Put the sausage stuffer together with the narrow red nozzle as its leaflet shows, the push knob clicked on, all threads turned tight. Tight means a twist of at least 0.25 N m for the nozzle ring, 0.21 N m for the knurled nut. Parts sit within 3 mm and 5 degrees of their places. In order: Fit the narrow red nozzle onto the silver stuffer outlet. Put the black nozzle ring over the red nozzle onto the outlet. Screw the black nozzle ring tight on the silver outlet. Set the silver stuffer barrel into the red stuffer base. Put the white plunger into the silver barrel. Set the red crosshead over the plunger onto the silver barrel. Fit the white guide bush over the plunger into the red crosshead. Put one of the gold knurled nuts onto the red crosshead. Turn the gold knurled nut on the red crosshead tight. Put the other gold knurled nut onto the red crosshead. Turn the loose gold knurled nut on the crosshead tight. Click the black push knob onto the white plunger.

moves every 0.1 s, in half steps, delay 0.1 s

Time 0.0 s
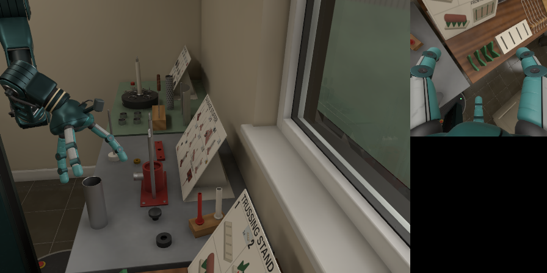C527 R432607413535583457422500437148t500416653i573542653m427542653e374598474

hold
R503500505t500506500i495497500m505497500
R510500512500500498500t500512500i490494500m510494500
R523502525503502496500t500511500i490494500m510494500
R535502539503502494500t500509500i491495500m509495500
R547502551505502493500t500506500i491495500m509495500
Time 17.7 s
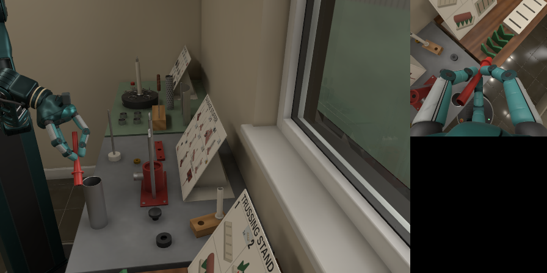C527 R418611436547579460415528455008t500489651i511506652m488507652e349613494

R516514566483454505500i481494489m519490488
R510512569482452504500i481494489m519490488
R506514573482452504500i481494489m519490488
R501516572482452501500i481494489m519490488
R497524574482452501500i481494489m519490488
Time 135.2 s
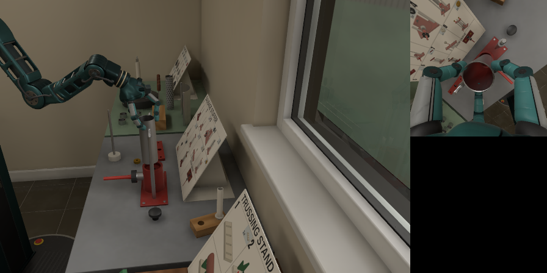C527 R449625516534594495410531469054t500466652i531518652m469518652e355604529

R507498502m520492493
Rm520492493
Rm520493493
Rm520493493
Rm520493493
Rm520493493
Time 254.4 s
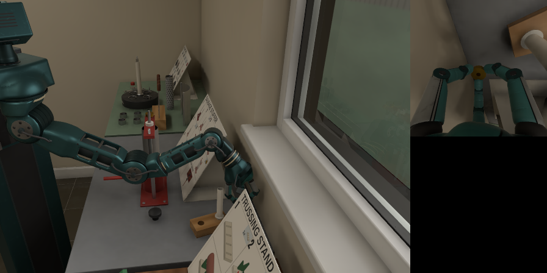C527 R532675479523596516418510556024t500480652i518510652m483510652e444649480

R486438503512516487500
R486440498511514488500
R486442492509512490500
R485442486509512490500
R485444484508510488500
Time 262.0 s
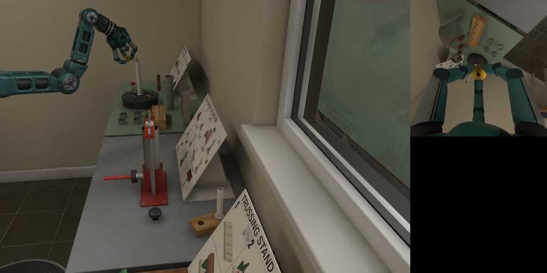C527 R414594621514584552401516501024t500480652i518510652m482510652e363603566

R497502475497504495500
R496504454496508491500
R498506436495514487500
R500506418491518484500t500510495i488492494m512492493
R501506406490518481500t500511495i487491493m514491492
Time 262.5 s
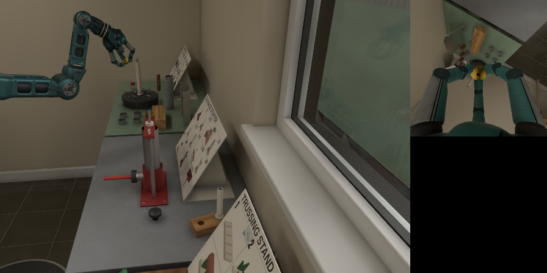C527 R414595610524584548403523508024t500480652i518510652m482510652e363609564

R502506400490518479500t500512494i485491492m516490491
R505506398491518477500i485490492m515490492
R509504397490518479500m515490492
R513504396489516483500m515490492
R517502397489514487500
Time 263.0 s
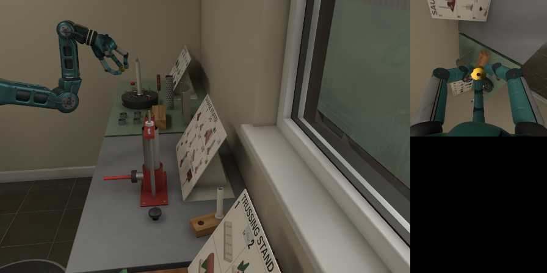C527 R415596584546581536411542520023t500480651i518510652m483510652e362620559

R519502396490512491500
R523502397491510496500
R527502397491510496500t500508497i490493495m510493495
R531504400488510497500t500509496i488492494m512492494
R532506403488508497500t500510496i486491493m514491493
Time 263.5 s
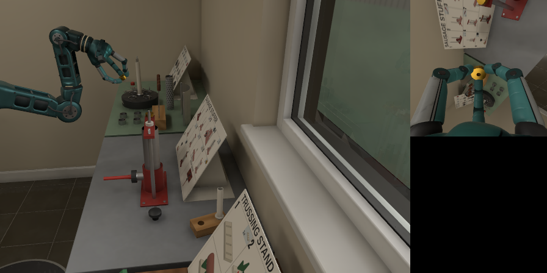C527 R422596557555580524417550525024t500480652i518510652m483510652e369624546

R536508406490508498500t500512495i485490492m515490492
R540508404490508498500m515490492
R544512405491506504500m515490492
R545516408491506510500i485490492m515490492
R549518411492504519500
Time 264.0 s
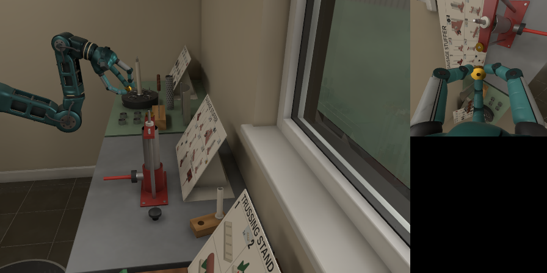C527 R432599532555582514418551526023t500480652i518510652m483510652e376626529

R552520413492502525500
R553522420495502532500
R552526426496502536500
R551526429496502538500
R549526437496500538500
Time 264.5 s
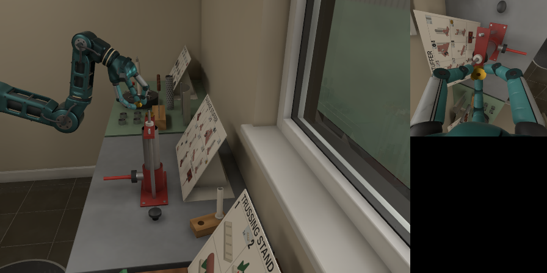C527 R444606511531595508407528525023t500480652i518510652m483510652e384618511

R543524448497500532500
R536522459498502526500
R525516471498502518500
R516510483497500512500
hold
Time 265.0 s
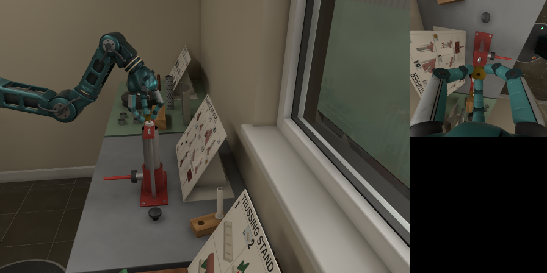C527 R453612499506600506403504525023t500480652i518510652m483510652e388604503

Rt500508497i490493495m510493495
Ri490493495m510493495
Ri490493495m510493495
R500500500i490493495m510493495
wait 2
R500506500
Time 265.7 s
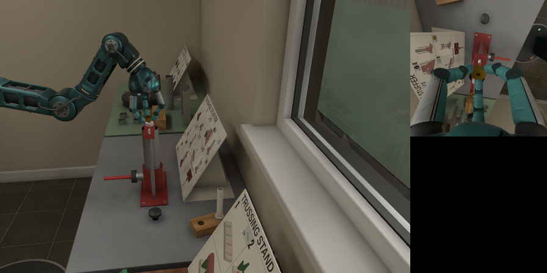C527 R453612499505600505403504525024t500479652i518510652m483510652e388603502

R500512500
R500522500
R500528500498500500500
R500530500
R500526502
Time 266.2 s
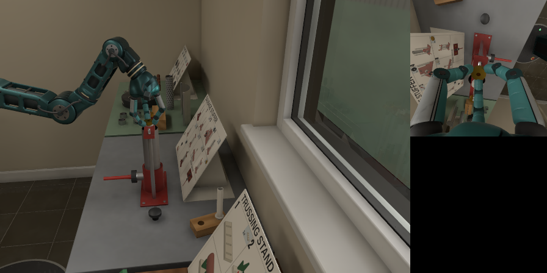C527 R454616499505600505403504525024t500479652i518510652m483510652e388607503

R500522500
R500520500
R500514500i490493495m510493495
R500510500i490493495m510493495
R500506500i490493495m510493495
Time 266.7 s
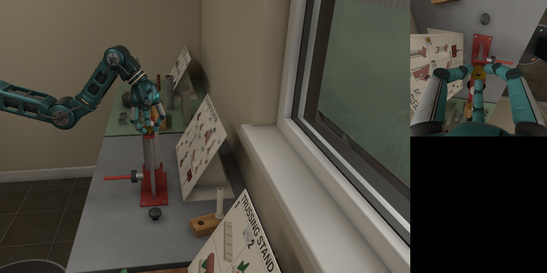C527 R454622499505600504403504525024t500480652i518510652m483510652e386611503

Rt500509496i489492494m511492494
Rt500510495i488491493m513491493
Rt500512494i486490492m514491492
R500502500500504500500i485490492m515490492
R500502500500516500500i486490492m515490492
R502502500500530500500i486490492m515490492
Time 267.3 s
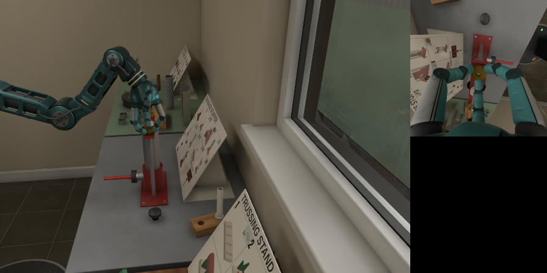C527 R454622499506600504404504526023t500480652i518510652m483510652e386611503

R502502500500538502500t500511495i487491493m513491493
R502502500500540500500t500512495i486490492m515490492
R502502500500540500500i486490492m515490492
R502502500500538500500t500511495i487491493m513491493
R502502500500538500500t500512495i486490492m515490492
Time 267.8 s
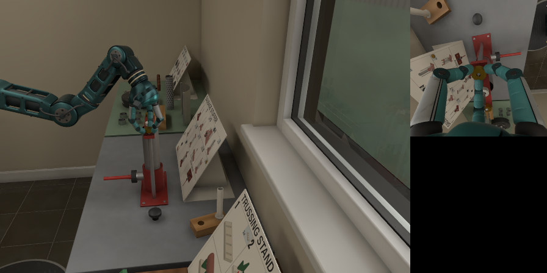C527 R454622499507600502418504557023t500480652i518510652m483510652e387610507

R502502500500538500500i485490492m515490492
R502502500500540502500i485490492m515490492
R502502500500540502500i485490492m515490492
R502502500500538500500i485490492m515490492
R502502500500536500500i485490492m515490492
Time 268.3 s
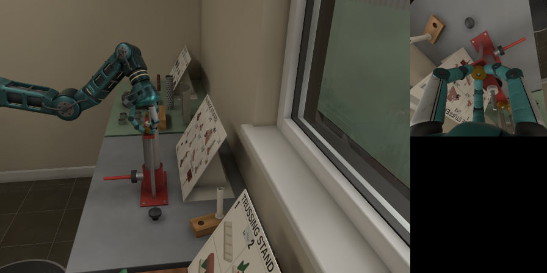C527 R454622499506600500443503582023t500480652i518510652m483510652e388606510

R502502500498524500500i485490492m515490492
Ri485490492m515490492
Ri485490492m515490492
Ri485490492m515490492
Rt500509496i489492494m511493494
Rt500503499i496497499m504497499
Rt500499500i501500500m499500500
Rt500499500
Rt500498500i501501500m499501500
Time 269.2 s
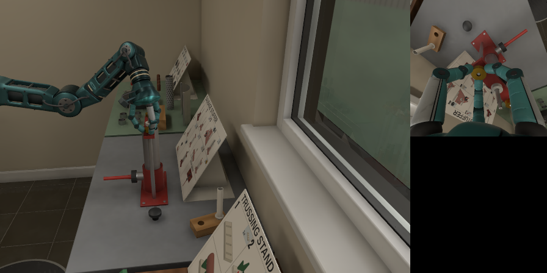C527 R454622499507600499454504589026t500479652i519511652m482511652e388604512

Rt500498500i502501500m498501500
Rt500494500i505503500m494503500
Rt500489500i511506500m490506500
Ri509505500
hold
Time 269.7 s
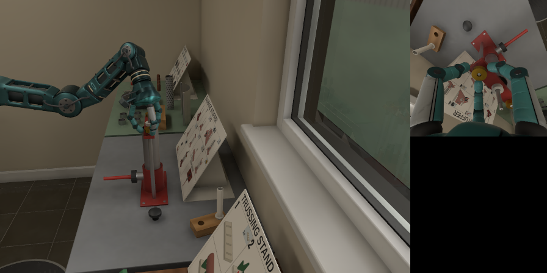C527 R454622499507600499454504589039t500472652i524514652m476514652e388604512

hold
hold
R500500498502496500500
R500498492501472504500
R498496481500448508500
R497496477498434508500
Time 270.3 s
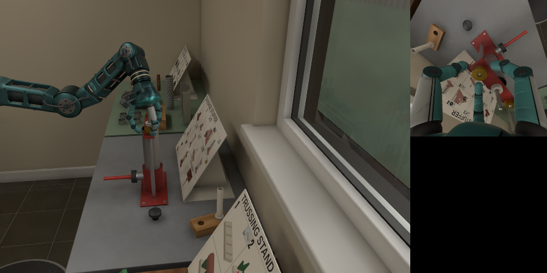C527 R454622498506600500448503585051t500466652i530517652m471517652e388604511

R501496476498436508500
R513498478499458504500
R524498477
R522500466
R510498455m505497499
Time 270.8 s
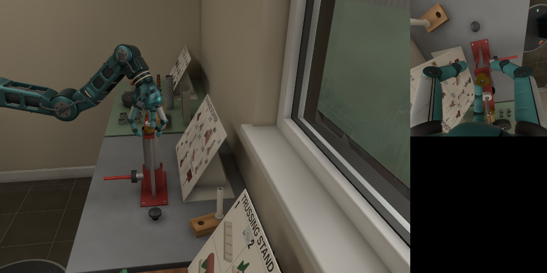C527 R456622493500600500417500556055t500466652i530517652m466519653e388603504

R483500447m506496498
R458500451m508495498
R435502489
R433498532
R471498557m499501500
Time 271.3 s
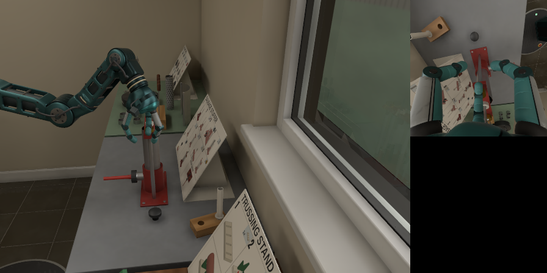C527 R451622484501600500418501557050t500466652i530517652m472516652e387608499

R514502556m498501501
R539502537
R542502514m498501501
R544500494
R539500480
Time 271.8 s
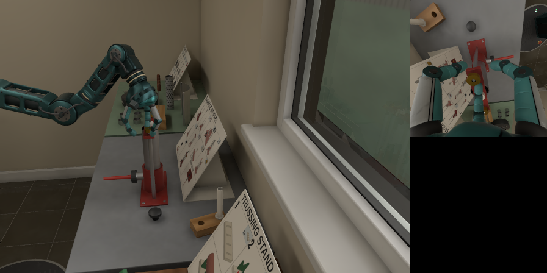C527 R452622495500600500417500556054t500466652i530517652m468519653e387607505

R528500465500502500500m504497499
R510500455m506497499
R483500449m507496498
R456498451m508495498
R435500487m507496498
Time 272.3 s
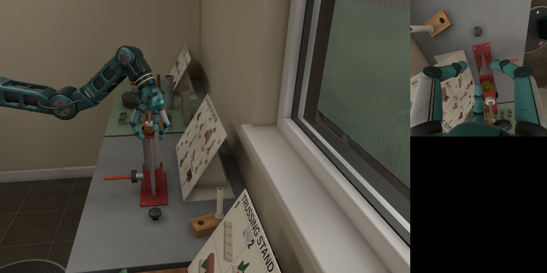C527 R457622487500600500418500557054t500466652i530517652m467519653e388602500

R434498530
R471500557m499501500
R512502556m497502501
R539502537
R542500514
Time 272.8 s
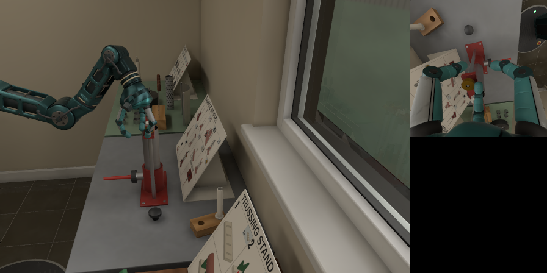C527 R448622492500600500418500557050t500466652i530517652m472516652e386610503

R543500491
R540502478
R528500465
R510500457m506497499
R481498449m506496499
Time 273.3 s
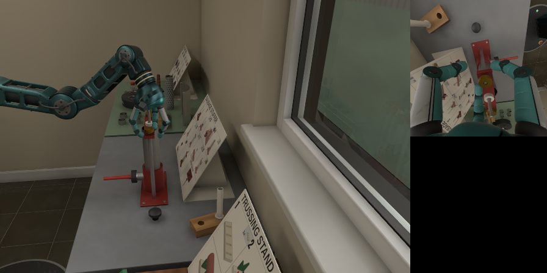C527 R457622492499600500418499557055t500466652i530517652m466520653e389602503

R456500451m508496498
R435500487m508496498
R431500532
R467498556m500500501
R512502554m497501501
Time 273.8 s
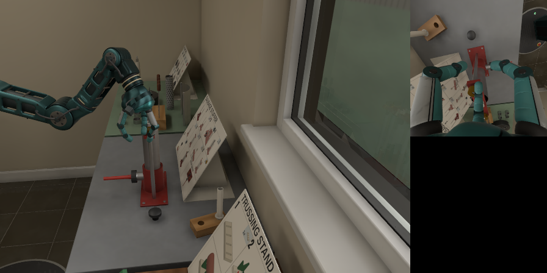C527 R448622486501600500418500557049t500466652i530517652m473515651e386611500

R539502536
R540502513
R529500500m499500500
hold
Rm503498499
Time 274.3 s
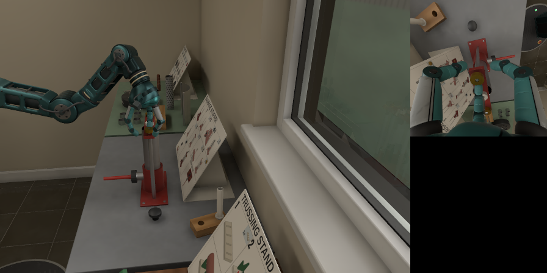C527 R453622495499600500417500556054t500466652i530517652m467519653e388606505

Rm504498499
R501500496m505497499
hold
hold
R515500489m506496498
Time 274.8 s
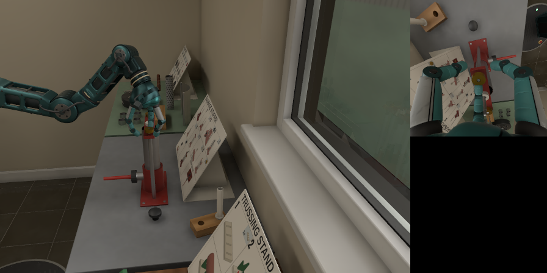C527 R453622495500600500418500557054t500466652i530517652m467519653e388606505

R527498480m507496498
R524498465
R511500453m508495498
R483500447
R456500451m509495498
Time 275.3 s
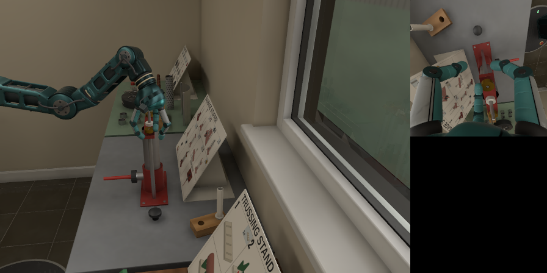C527 R458622488500600500418500557053t500466652i530517652m469518652e389601502

R437500490
R439498533m499501500
R475500558m495503501
R514502554
R537500535
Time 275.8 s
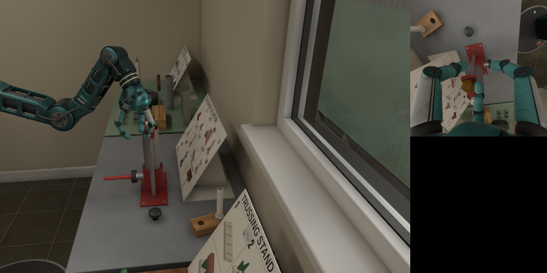C527 R447622491501600500418501557050t500466652i530517652m473516651e386612502

R542500514m497502501
R544500494
R541502481
R528500467m505497499
R510500457m506497499
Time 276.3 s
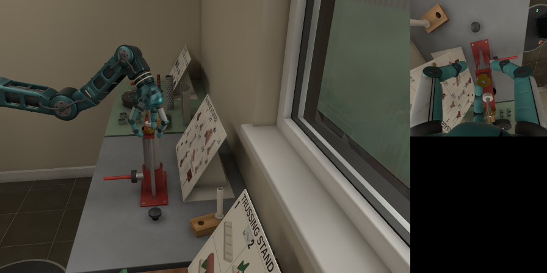C527 R457622492499600500418499557055t500466652i530517652m466520653e388603504

R483498449m507496499
R456498451
R435500489m508496498
R433500532
R471500557m499501500
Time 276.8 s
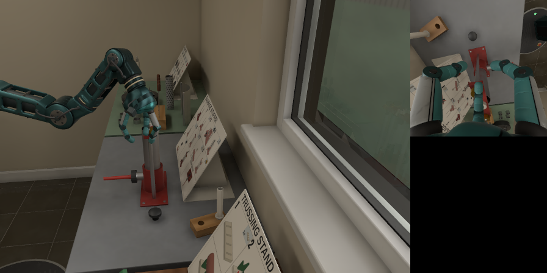C527 R449622485501600500418500557050t500466652i530517652m473516652e387608499

R512502554m497502501
R539502535
R542500514
R543500493
R537500480
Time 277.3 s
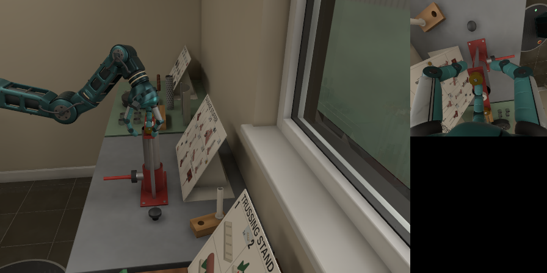C527 R453622495500600500417500556054t500466652i530517652m467519653e387607505

R528500465
R512500456m506497498
R483500447m507496498
R456500451m508496498
R435500487
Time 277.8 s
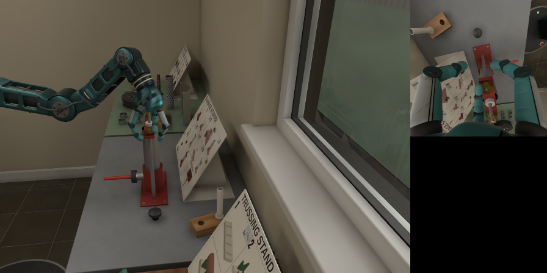C527 R457622486501600500418501557053t500466652i530517652m468518653e388603500

R433498532
R469498557m499501500
R512502554m498501501
R539502536m497501501
R540502515
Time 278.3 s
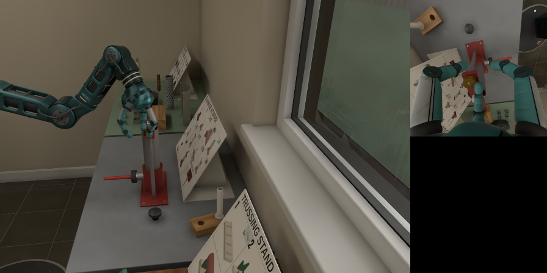C527 R449622493500600500418500557051t500466652i530517652m472516652e386611504

R529500500
hold
hold
Rm504498499
Rm505497499
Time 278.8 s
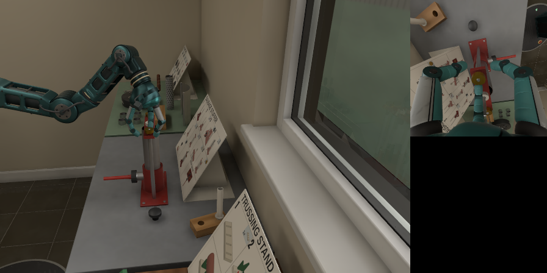C527 R453622495500600500417500556054t500466652i530517652m467519653e388606505

hold
Rm506497499
hold
R503500495m507496498
R515500487
R525500479m507496498
R524500465m508495498
